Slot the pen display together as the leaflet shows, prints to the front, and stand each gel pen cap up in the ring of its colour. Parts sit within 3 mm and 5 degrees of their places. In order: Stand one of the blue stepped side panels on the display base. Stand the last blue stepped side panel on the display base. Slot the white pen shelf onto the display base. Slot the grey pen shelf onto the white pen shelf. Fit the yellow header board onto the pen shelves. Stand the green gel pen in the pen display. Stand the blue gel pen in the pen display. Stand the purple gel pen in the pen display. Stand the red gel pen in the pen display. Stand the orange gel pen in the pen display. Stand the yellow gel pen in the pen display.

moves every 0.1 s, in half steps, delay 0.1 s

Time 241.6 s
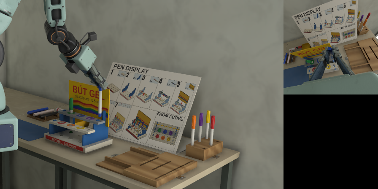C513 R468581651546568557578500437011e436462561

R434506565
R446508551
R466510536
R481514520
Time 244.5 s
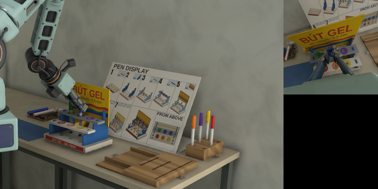C513 R451607668546568557578500437011e442485589

hold
hold
R500500500500500500515
hold
hold
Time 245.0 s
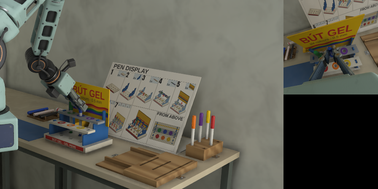C513 R451607668546568557578500437014e442485589

hold
hold
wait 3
R489488489
R481472477
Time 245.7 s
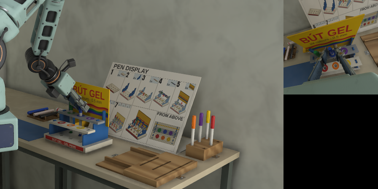C513 R451607667546568557578500437027e442484588

R482448475
R490432483
R510422482
R533424477
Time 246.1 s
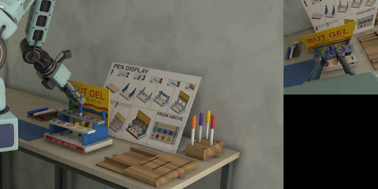C513 R448597663546568557578500437027e438475582

R562440465
R582460454
R593480448
R596492447
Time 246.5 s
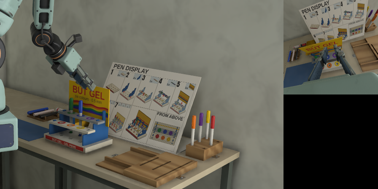C513 R462583654546568557578500437027e436463563

R599498450
R602500454
R605500461
R606500469
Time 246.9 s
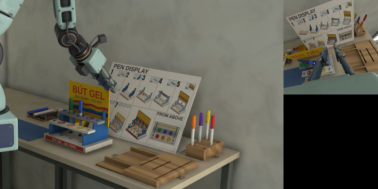C513 R481582645546568557578500438027e442463556

R607500477
R608500485
R610500492
R611500499
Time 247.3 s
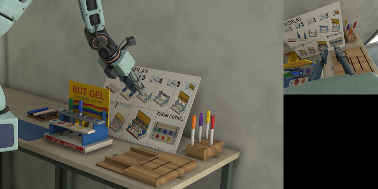C513 R508582639546568557578500437027e455468548

R610498507
R609500513
R606504521
R604510522
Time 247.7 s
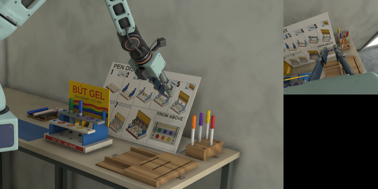C513 R529582641546568557578500437027e462474548

R591518521
R574528520
R557542519
R541550517
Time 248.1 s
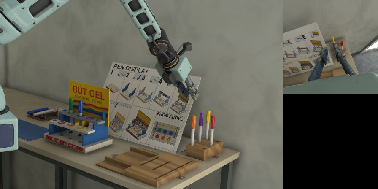C513 R550586645546568557578500438027e471485553

R524548516
R512542514
R510544517502500501500
R517548522
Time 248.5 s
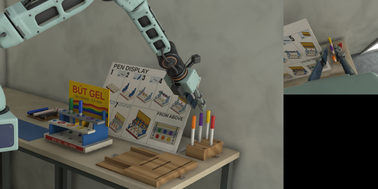C513 R556598649546568557578500437027e479498557

R519548523
R517544522
R514536519
R512528514
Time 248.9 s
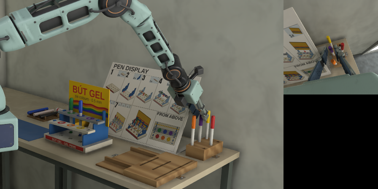C513 R560608653545568558578501438027e482508562

R505514509
hold
hold
hold
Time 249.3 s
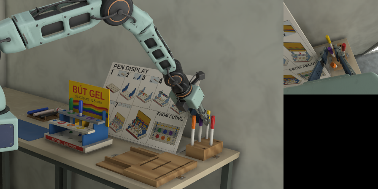C513 R561610655546568558578501438027e482510563

R500500500500500500473
hold
hold
hold
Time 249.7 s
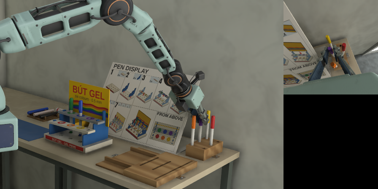C513 R561610655546568558578501438013e482510563

hold
hold
hold
hold
R501478498
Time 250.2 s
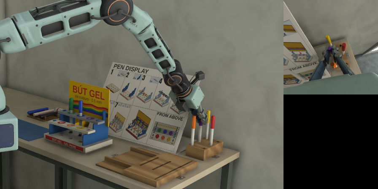C513 R561610655546568558578501438011e482510563

R501454498
R500426500
R498408499
R494396498e461430501
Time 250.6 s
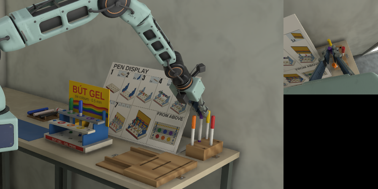C513 R561599655546568558578501438011e477500563

R491396496e458432498
R483404493e455434494
R471414492e454436490
R456440486e458442482
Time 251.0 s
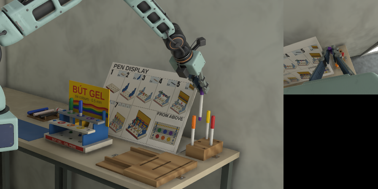C513 R559579654546568558578501438011e470489562

R443472481e464450478
R423492477500500500500e463450469
R409498473
R398500475
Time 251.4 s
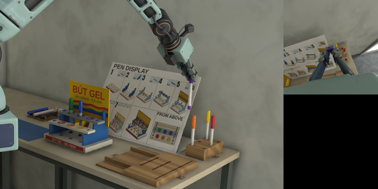C513 R546571650546567558578500437011e462476557

R398500479
R396502485
R394502490
R394502499e438466509
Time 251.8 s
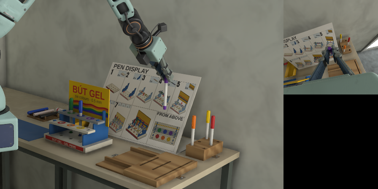C513 R524571645546567558578500437011e452467551

R394502505e432470517
R395500513e434474518
R395500517498502499500e438480520
R399502523e441484523
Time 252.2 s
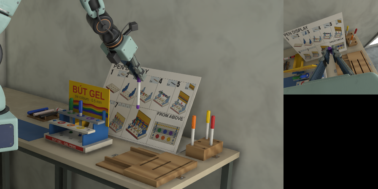C513 R500571646546567558578501437011e438460553

R399502529e444488524
R400500536e451492523
R403502540e460498524
R412510539e471504529
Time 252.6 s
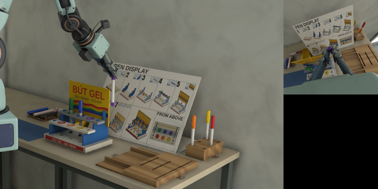C513 R475571653547567557577500437011e424457559

R425522534e486510533
R451542525e506518542
R472556514
R486552507
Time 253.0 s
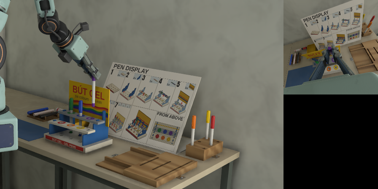C513 R461578659547568557577499437011e424461568

R497536501
R498518499
hold
hold
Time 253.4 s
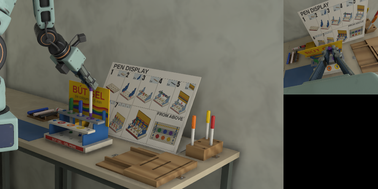C513 R460584660547568557578500437011e427464571

hold
R502508501
R502516501
R500520500
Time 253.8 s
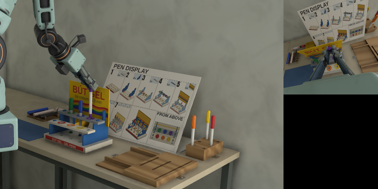C513 R461585660547568557577500437011e427464572

R500522500
R500532500
R500546500
R500552500
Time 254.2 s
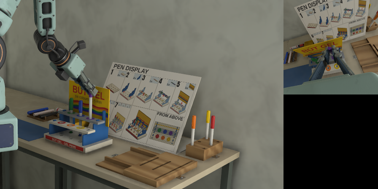C513 R461591660547568557577500437011e430467575

R500552500
R500550500
R500548500
R500538500499500502500
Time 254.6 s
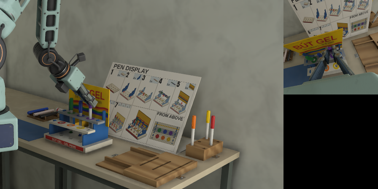C513 R461601660547567557577500437011e436474582

R500530500
R498524499
R498520499
R500510500
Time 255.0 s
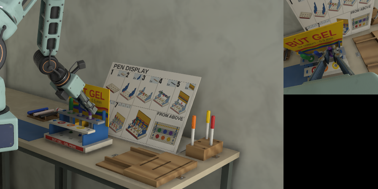C513 R461607660547568557577500437011e439479586

R500506500
hold
hold
R500500500500500500500
hold
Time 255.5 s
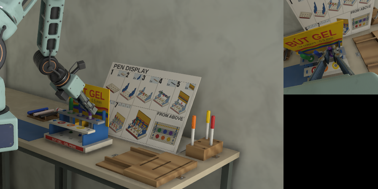C513 R461607660547568557577500437011e439480586

hold
hold
R500500500500500500515
hold
hold
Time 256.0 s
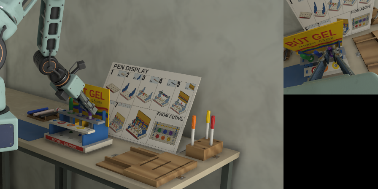C513 R461607660547568557577500437015e439479586

hold
hold
hold
R491488490
R483472478
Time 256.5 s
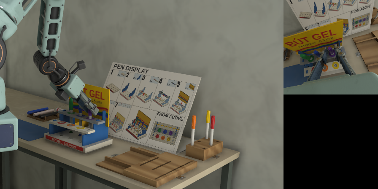C513 R460607659547568557577500437027e438478585

R481450477
R488436482
R510432482
R535438478
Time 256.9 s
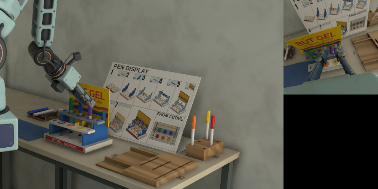C513 R457595655547567557578500437027e432468575

R563454468
R583472461
R595488459
R598496463
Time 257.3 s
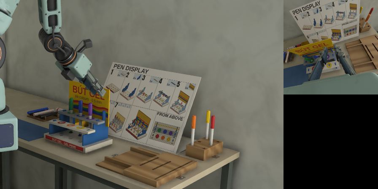C513 R472586647547568557577500437027e436463564

R600500473
R604500479500500500500
R605500483e560518464
R603500487e566524461
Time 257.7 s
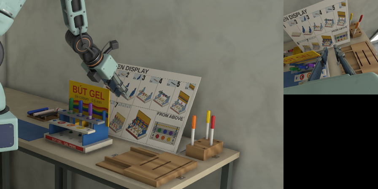C513 R494586642546568557578500437027e447466556

R603498491e563528463
R607498493e556530469
R604498494e551532476
R606500495e548534479
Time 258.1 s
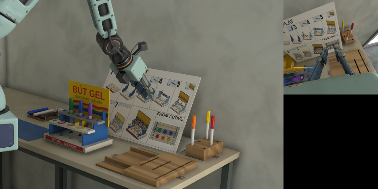C513 R515586640546568557578500437027e457470551

R606500496500498500500e548538483
R606500496e547540487
R604502496e545544491
R600508499
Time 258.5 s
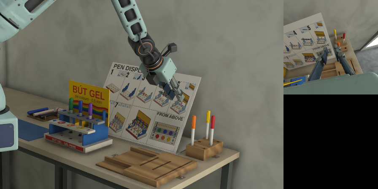C513 R541586639545568557578500438027e470481547

R591514501
R579520503
R562530506
R548538509
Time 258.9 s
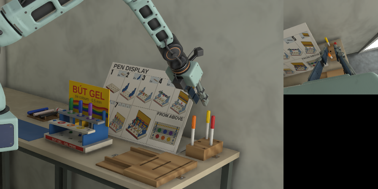C513 R558589639545569557578500438027e476490548

R530540510
R517538511
R513540516
R517546522
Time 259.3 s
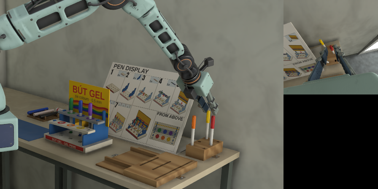C513 R566597641545568557578500438027e482500551

R518548525
R515542521
R513532516
R510524513
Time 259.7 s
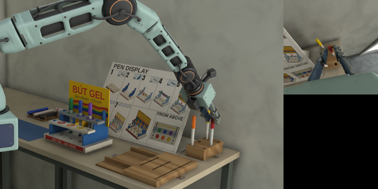C513 R569607646546568557578500438027e485510556

R506512507
hold
hold
hold
